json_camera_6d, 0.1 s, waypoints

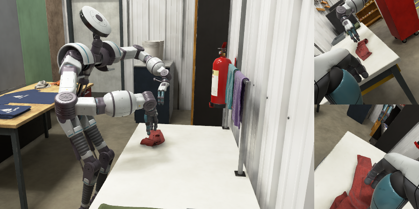R -40 160 1771, 0 97 26, 27 -25 93, 64, tips 21 16 153, 30 100 155, 6 101 154. L 34 -18 2293, -3 100 9, 12 -9 99, 76, tips 21 -10 153, 30 -106 155, 6 -106 154. Base. Camera 1502, 0 -97 -26
{"right": {"position": [-0.040, 0.160, 1.771], "rotation": [-0.962, -0.069, 0.265, 0.273, -0.248, 0.929], "gripper": 0.064, "thumb": [0.021, 0.016, 0.153], "index": [0.030, 0.100, 0.155], "middle": [0.006, 0.101, 0.154]}, "left": {"position": [0.034, -0.018, 2.293], "rotation": [-0.992, -0.043, 0.121, 0.125, -0.086, 0.989], "gripper": 0.076, "thumb": [0.021, -0.010, 0.153], "index": [0.030, -0.106, 0.155], "middle": [0.006, -0.106, 0.154]}, "base": [0.000, 0.000, 0.000]}

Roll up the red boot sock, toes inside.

{"right": {"position": [-0.035, 0.180, 1.800], "rotation": [-0.962, -0.075, 0.263, 0.273, -0.263, 0.925], "gripper": 0.065, "thumb": [0.021, 0.016, 0.153], "index": [0.030, 0.100, 0.155], "middle": [0.006, 0.100, 0.154]}, "left": {"position": [0.034, -0.017, 2.293], "rotation": [-0.992, -0.043, 0.121, 0.125, -0.095, 0.988], "gripper": 0.076, "thumb": [0.021, -0.010, 0.153], "index": [0.030, -0.107, 0.155], "middle": [0.006, -0.106, 0.154]}, "base": [0.000, 0.000, 0.000]}
